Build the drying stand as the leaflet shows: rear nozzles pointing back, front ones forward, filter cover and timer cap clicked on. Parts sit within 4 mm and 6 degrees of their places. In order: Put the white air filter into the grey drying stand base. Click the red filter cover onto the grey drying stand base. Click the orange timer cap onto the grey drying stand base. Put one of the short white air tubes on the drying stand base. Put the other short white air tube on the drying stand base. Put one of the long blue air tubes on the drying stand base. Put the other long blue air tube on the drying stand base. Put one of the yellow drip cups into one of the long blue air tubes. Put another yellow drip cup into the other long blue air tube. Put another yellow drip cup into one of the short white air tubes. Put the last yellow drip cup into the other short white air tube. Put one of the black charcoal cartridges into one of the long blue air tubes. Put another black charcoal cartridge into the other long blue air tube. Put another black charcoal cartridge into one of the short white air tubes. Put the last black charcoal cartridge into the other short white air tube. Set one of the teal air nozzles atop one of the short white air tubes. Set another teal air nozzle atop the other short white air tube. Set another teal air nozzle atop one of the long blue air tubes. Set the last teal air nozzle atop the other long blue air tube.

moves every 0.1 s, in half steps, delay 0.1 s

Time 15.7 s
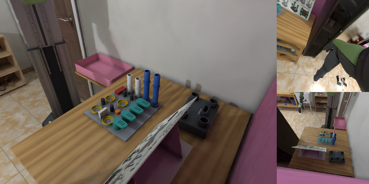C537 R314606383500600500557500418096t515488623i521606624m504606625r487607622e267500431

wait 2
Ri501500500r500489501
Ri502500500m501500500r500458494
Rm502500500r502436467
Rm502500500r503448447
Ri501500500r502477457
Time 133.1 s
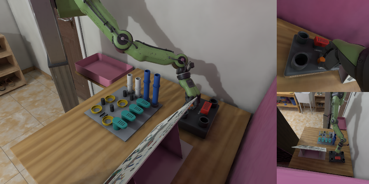C537 R568644414502600494546494411017t513531624i524562626m506563625r490543556e484578450

Rt502515496i499492498m500493498
R500498500t500499500i500501500m500501500
Rt500498500i499502500m500502500
Rt500498499i499503499m500503499
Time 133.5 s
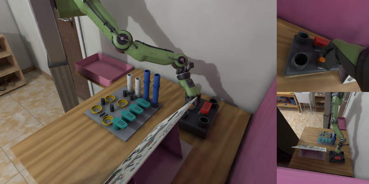C537 R568644414502600494547494412021t513529624i525564626m506565626r490543556e484578450

Rt500497499i499504499m500504499
Rt501489500i499511500m500511500r500498504
Rt501491500i500509500m500508500r500497506
Rt501494501m500504500r500498508
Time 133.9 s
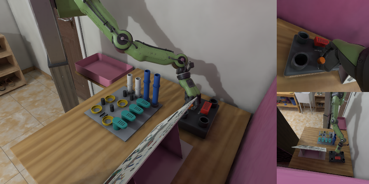C537 R568644414502600494547494412035t514522624i524571625m506573625r490541558e484578450

Rt501499501i500501500
R499498502500502500500r500500504
R499486502500506500500t501501500
R500472500500510500500r500500502
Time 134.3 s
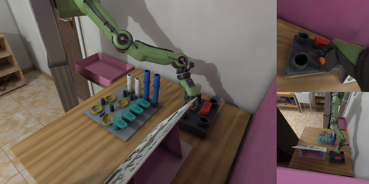C537 R568644415502600494546494411041t515519625i524575625m506574625r490540565e484578450

R502460501500514500500
R501454505500514500500t500498500i500502500m500502500
R505456515498504499500
R508464526497494498500
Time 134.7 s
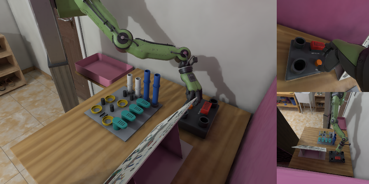C537 R568635415502600494538493408041t515519624i524575626m506575625r490540566e484576449

R509472536495486497500
R507474544495480497500
R501482549495478497500
R496488554495476497500
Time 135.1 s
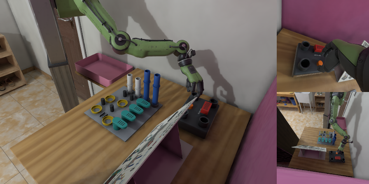C537 R570629423505599490548489413044t515518624i524576626m506576625r490540566e481578447

R489498554495474497500
R484502555495472497500
R477510554497472498500
R473514554497472498500
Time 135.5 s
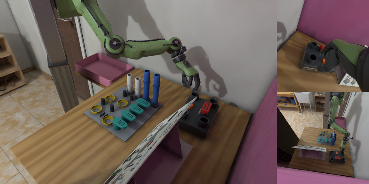C537 R567629433509599488563485424044t515518624i524576626m506576625r490540566e475582444

R470522552498474499500
R465526551500474500500
R463530548500474500500
R460532544500474500500
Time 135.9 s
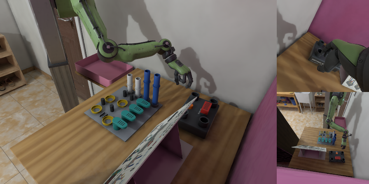C537 R561633444512599488576483437044t515518624i524576626m506576625r490540566e466585441

R459534538503476499500
R459534534504478498500
R463534527504480498500
R466532522504482498500
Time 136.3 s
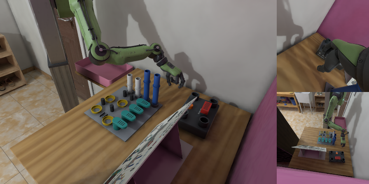C537 R552639451515598491585483451044t515518624i524576626m506576625r490540566e457587438

R472530516505486499500
R480524511504488498500
R487516506503492499500
R491510504503496499500
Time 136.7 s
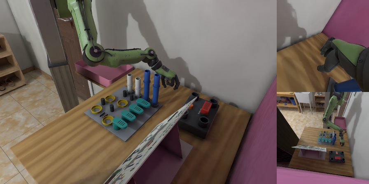C537 R547645454517598496590483459044t515518624i524576626m506576625r490540566e451588435

hold
hold
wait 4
R501500498
hold
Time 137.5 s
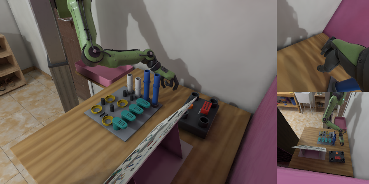C537 R547646454517598497590483459044t515518624i524576626m506576625r490540566e449587435

hold
hold
R499496502
R499484502e500484500
R500466500e500466500
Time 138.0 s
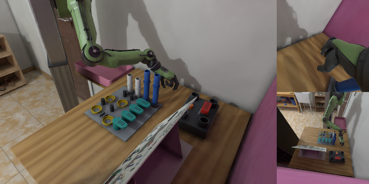C537 R547645454517598497590483459044t515518624i524576626m506576625r490540566e450587434

R500452500e501452498
R500444500e500448496
R500444500e500448496
R501448498e499450497
